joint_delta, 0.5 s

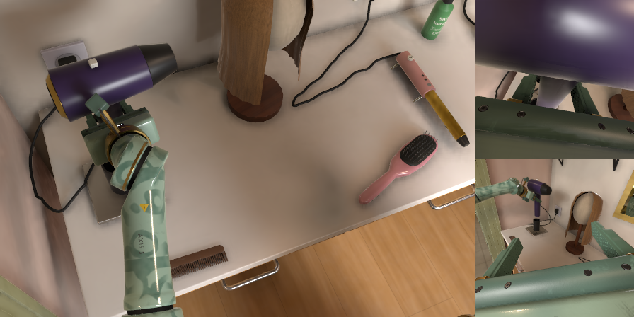R joints 54 33 -33 138 -131 58 -21, 400 0 1235, 35 94 -7, 89 -31 33, 110. L joints -5 75 28 93 67 -57 -139, 516 673 1114, 80 37 -48, 42 -91 0, 51. Torso joints 337. Camera 21 506 1829, 48 -7 -87, -6 -100 5

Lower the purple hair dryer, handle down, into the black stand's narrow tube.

R500500500501500500500500 L500499504473514518466460
